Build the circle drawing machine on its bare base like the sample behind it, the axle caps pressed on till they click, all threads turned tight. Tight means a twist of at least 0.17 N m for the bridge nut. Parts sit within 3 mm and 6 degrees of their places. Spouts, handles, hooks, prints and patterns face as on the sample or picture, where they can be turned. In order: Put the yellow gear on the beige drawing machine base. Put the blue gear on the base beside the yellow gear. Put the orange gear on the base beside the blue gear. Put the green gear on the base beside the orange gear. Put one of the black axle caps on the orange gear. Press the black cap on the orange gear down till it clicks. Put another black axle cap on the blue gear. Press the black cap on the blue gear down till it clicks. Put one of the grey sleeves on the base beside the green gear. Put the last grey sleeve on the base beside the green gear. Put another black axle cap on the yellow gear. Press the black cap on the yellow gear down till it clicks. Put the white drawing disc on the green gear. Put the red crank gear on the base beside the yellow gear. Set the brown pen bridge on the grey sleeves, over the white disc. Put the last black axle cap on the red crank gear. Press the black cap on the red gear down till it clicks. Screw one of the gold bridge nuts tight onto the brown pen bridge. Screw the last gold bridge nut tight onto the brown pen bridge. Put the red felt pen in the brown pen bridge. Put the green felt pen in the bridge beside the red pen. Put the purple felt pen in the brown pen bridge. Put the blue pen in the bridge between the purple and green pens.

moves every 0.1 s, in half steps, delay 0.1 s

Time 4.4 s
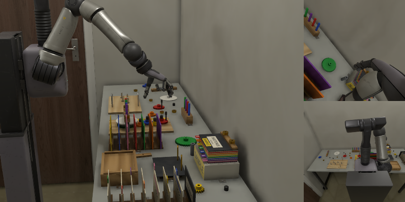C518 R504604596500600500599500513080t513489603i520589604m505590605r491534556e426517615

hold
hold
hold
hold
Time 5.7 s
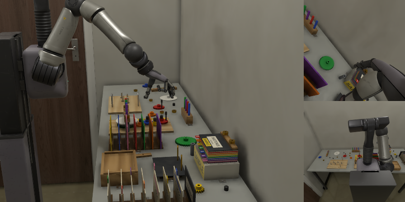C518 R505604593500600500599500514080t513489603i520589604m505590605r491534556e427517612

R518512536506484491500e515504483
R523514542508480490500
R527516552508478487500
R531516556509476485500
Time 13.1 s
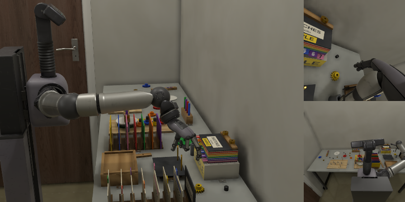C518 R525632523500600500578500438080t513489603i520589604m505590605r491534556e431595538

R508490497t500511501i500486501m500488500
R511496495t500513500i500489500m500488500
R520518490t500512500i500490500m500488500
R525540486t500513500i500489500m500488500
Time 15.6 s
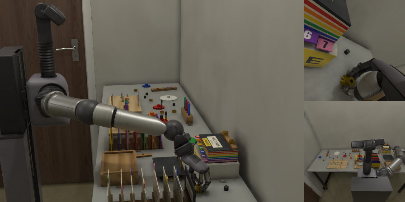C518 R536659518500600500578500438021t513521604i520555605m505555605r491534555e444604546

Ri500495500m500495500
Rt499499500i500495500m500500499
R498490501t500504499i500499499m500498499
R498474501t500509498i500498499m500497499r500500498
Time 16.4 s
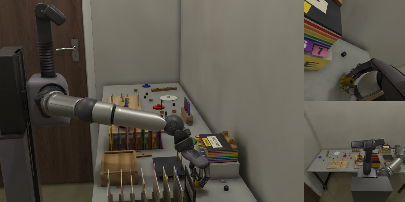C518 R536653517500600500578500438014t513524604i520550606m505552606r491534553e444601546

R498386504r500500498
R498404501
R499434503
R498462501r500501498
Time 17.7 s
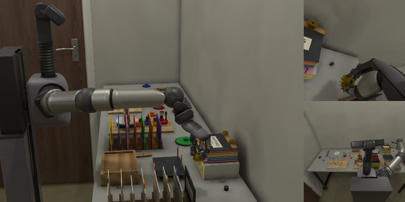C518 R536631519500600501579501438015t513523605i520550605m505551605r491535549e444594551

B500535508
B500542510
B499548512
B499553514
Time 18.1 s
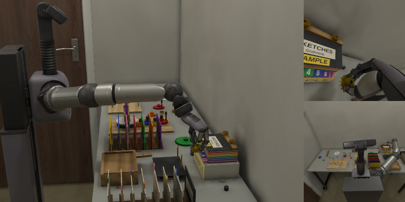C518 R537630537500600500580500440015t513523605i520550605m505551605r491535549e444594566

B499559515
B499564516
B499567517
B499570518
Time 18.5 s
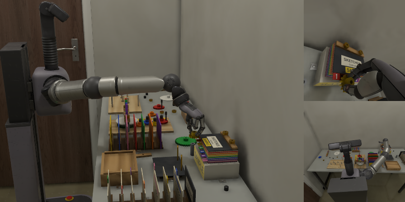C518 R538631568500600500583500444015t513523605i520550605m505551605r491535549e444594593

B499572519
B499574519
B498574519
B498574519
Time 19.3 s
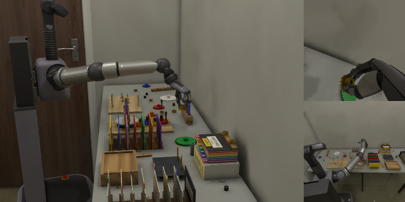C518 R533630647500600500588500453015t513523605i520550605m505551605r491535549e437594661

B499558515
B499553514
B500547512
B500540510
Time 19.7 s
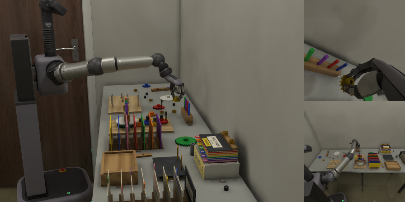C518 R528630678500600500590500457015t513523605i520550605m505551605r491535549e432594688

B500533508
B500526507
Rt501507498i500498499r500501500 B500518505
B500510503
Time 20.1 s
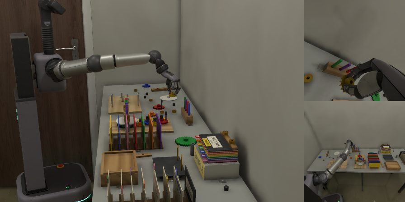C518 R525630697500600500591500459015t513523605i520550605m505551605r491535549e428594704

hold
hold
hold
hold
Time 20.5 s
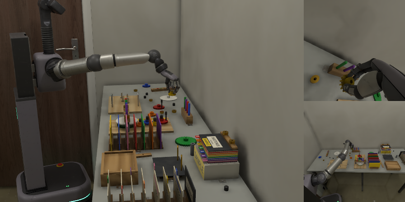C518 R525631700500600500592500460014t514524604i520550605m505551605r491536549e428594707

hold
R496482505
R488472510
R465472535t499507498r500500499
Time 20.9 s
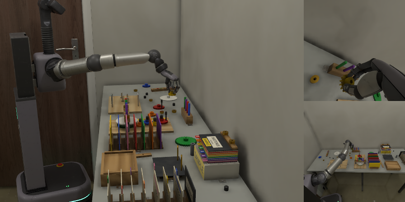C518 R525630700500600500592500460014t514524604i520550605m505551605r491536549e428594707

R439484561t499508498
R417500585i499497499
R407512599t500508498m500495498
R403518604t500509498i499496499r500500499
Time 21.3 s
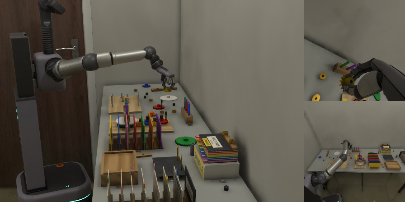C518 R517627707500600500591500460014t513524604i520550605m505551605r491536548e422591700

R401522605m500494498
R401522605
R401524605
R401524605
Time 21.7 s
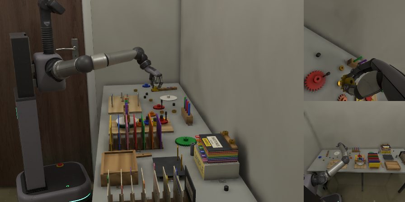C518 R502631724500600500591500460014t513524604i520550605m506551606r492536547e416592693

R401524605
R400524603
R400522603500498500500e510492512
R402522602
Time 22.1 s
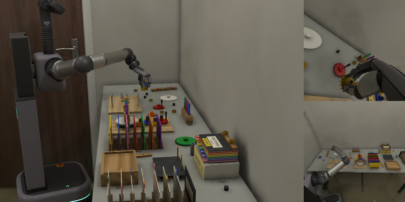C518 R486635740500600500592500460014t513524604i520550605m506551606r492536547e415592692

R403524604
R405528600
R411530594
R431534571
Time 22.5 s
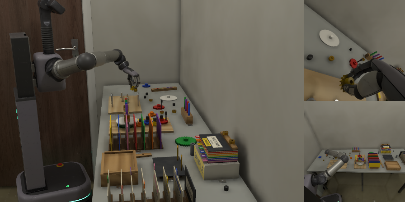C518 R471638757501600500592499460014t513523604i520550605m506551606r492536547e418589696

R456536546
R479526523
hold
hold
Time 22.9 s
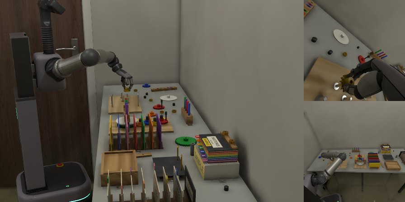C518 R462644766500600500592500460014t513523604i520550605m506551606r492536547e422586703

hold
R498500501
hold
R499502498
R501504494
R503508493
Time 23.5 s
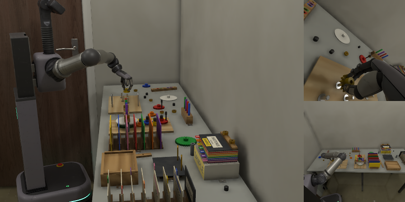C518 R462645766500600500592500460014t513523604i520550605m506551606r492536547e422586703

R504512495
R502522499
R500534500
R499544503
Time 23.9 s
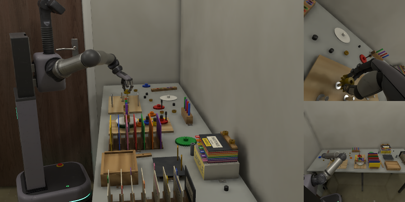C518 R463647765500600500592500460014t513524604i520550605m506551606r492536547e422587702

R499548503
R499540503
Ri500498499m499494497r500501500
hold
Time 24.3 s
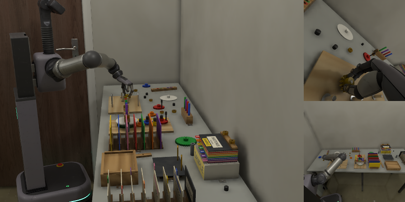C518 R463654765500600500592500460014t513524604i520550605m506551606r492536547e424589704

hold
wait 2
Rt500507498i499498500m500496498
R498498501t500502500i500499500m500499500
Rt500499500i500501500m500501500
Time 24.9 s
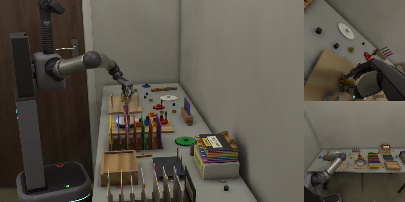C518 R463655765500600500592500460014t514524604i520550605m505551605r491537547e424589704

R498494501t500498500i500502500m500502500
R499480503t500497500i500504500m500503500
R500464507500498500500t500496500i500505500m500504500
R507452529500490500500t500492500i500511500m500510500r500498503
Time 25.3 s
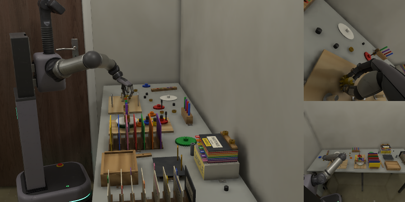C518 R463655765500600500592500460019t513521604i520552605m505553605r491537547e424589704

R516448554500480500500t499494500i500510500m500509500r500498505
R528462587500468500500r500498506e523478554
R534480611500460500500r500499505e533482574
R538496625500454500500e538488588
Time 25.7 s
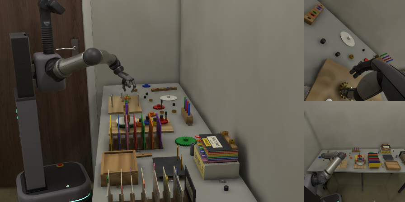C518 R465647772500600500595500468036t513515605i520563605m505563605r492534552e425585707

R540500631500452500500r500500502e537494593
R539502634500452500500e534500592
R539502634500452500500
R539502634502452499500
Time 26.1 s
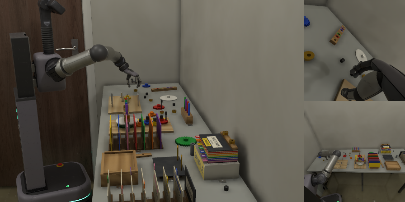C518 R471647792499600499600501493037t513514605i520564605m505564605r492534555e431584722

R541504636502450499500
R541504633502450499500
R541504633502450499500
R541502633502452499500
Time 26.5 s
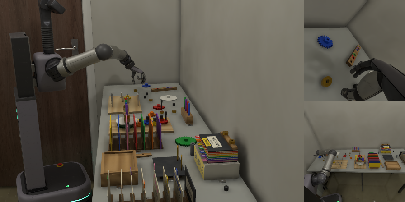C518 R478648813499600499598501520037t513514605i520564605m505564605r492534555e435586737

R541502633502452499500
R540506631502452499500
R537510624501454497500
R529520596501464497500
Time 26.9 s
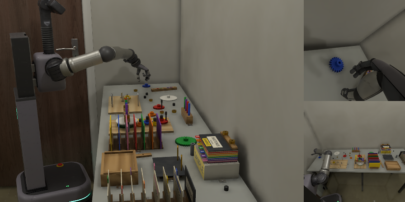C518 R485648834499600499589501545037t513514605i520564605m505564605r492534555e436592755

R520528563501476497500
R511524531
hold
hold
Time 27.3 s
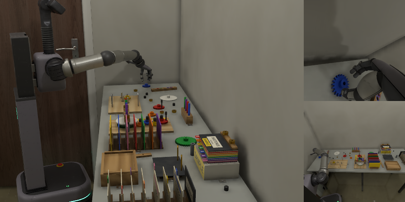C518 R489652847500600499580501559037t513514605i520564605m505564605r492534555e434600768

R498500501
hold
hold
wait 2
R499496498
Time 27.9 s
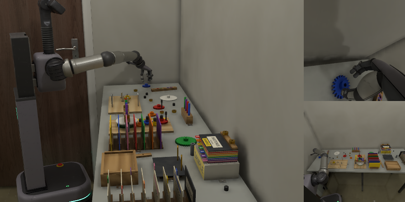C518 R489653848500600500580500560037t513514605i520564605m505564605r492534555e434601768

hold
hold
R497498499
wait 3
R498510497t500505500i500495500m500495500
R498524494501500502500
R497536492t500505500i500495500m500495500
R497538495t500505500i500495500m500495500
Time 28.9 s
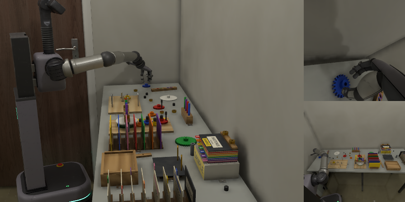C518 R489654847500600500580500560030t513517605i520560605m505560605r492534555e434601767

R496526498t500504500i500495500m500495500
R497514499t500505500i500495500m500495500
Rt500505500i500495500m500495500
Rt500505500i500495500m500495500
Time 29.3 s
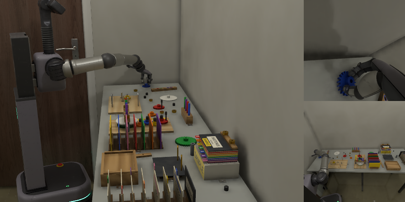C518 R489659846499600500580501560019t513522605i520554605m505554605r492534555e435603767

Rt500499500i500495500m500499500
Rt500503499i499499500m500499499
R498492501t500508498i499498499m500497498r500500499
R498476501t501513497i499497499m500495498r500500497
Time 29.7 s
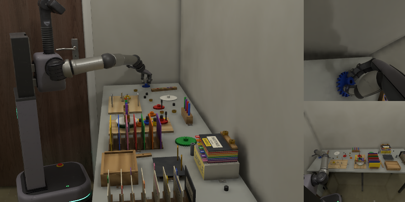C518 R489659846499600500580500560016t513522605i520550606m505552606r492534555e435603767

R498450501i499496498
R498422501t501510497
R497412499i499495498m500494498r500500498
R497420499r500500498
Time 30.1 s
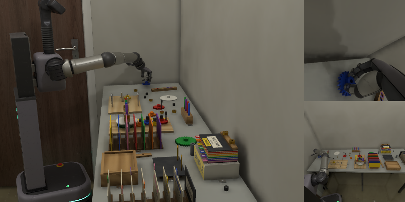C518 R489653847499600500580501560014t513525605i520551605m505552605r492534552e434601767

R497444499
R498468501t500510498r500500498
hold
hold
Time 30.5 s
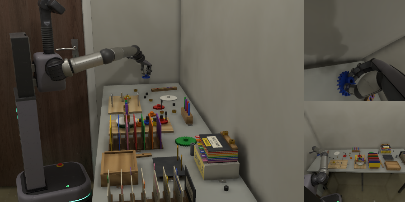C518 R489643846499600500580501560014t513525604i520551605m505552605r492534550e434596767

Rt500510497i499496499m500495498r500501498
hold
B500499500
B501493496
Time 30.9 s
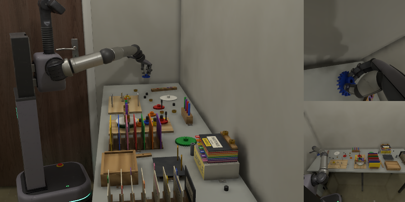C518 R489643846499600500580501560014t513525605i520551605m505552605r492535548e433596767

R497498499r500501499 B503483490
B505470483
B506458478
B507448472
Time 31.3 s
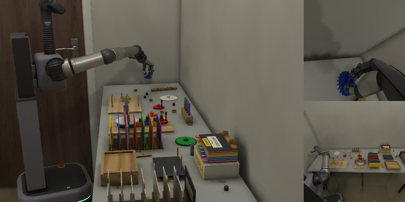C518 R494642838499600500582501558014t513525605i520551605m505552605r492536547e437596759

R499498496502500499500 B508441468
B508436465
B508434464
B508435464
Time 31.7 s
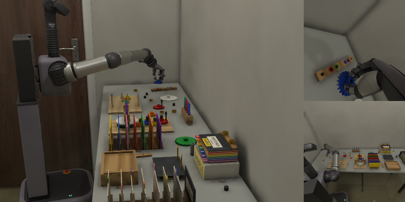C518 R511643802500600500586500550014t513525605i520551605m505552605r492536547e447596729

B508438465
B508444469
Rt499509498 B507452473
B505462479
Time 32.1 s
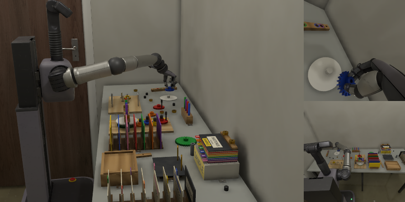C518 R526643760500600501591500541014t513525605i520551605m505552605r492536547e454596694

B504474485
B502487493
hold
hold
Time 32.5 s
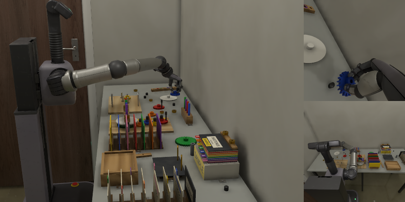C518 R531642741500600501593500537014t512524605i520551605m505552605r492536547e457596679

hold
hold
hold
hold
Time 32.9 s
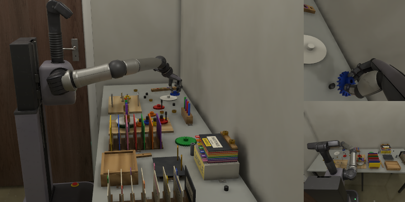C518 R531643742500600500593500537014t512524605i520551605m505552605r492536547e456596679

hold
R492482503
R482468505500502500500
R445464512500508500500
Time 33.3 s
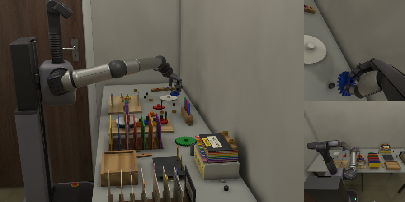C518 R530642742500600500593500537014t512524605i520551605m505552605r492536547e456596679

R405474519500514500500
R370488524500520500500
R354498525500522500500
R348504527500524500500
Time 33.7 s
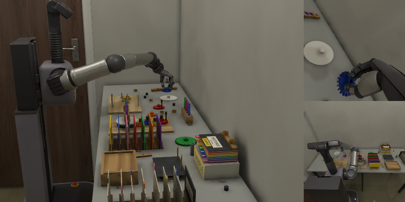C518 R516638745500600501595500530014t512524605i520551605m505552605r492536547e455588674

R347506528500524500500
R347506528500524500500
R348506530500524500500
R346508531498524501500
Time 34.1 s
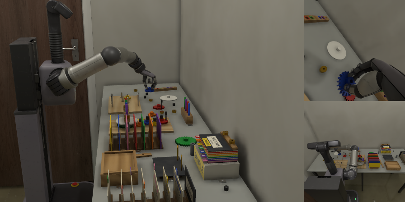C518 R492639749501600501599499517014t512524605i520551605m505552605r492536547e451579672

R348508530499524503500
R349510529499524503500
R360512527500522500500e477480560
R390522521500518500500
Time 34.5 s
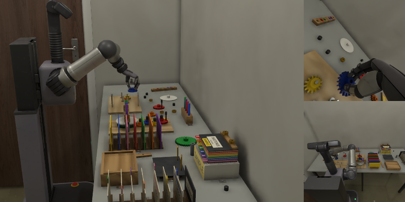C518 R468640754500600501600500504014t512524605i520551605m505552605r492536547e446572679

R426530515
R462524508
hold
R496506501
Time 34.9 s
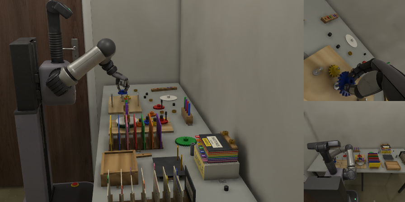C518 R456644756500600501600500498014t512524605i520551605m505552605r492536547e444571687

hold
hold
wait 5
R501508502500494500500
R503518501497486499500
